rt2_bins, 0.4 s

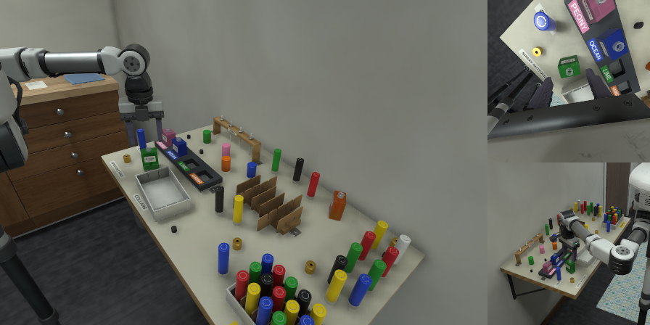R 504 272 104, 0 1 -100, 99 -13 0, 64. Base. Camera 433 -481 521, 39 73 -56, 90 -43 7

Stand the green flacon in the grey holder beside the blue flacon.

0 129 128 114 126 129 127 107 128 128 128
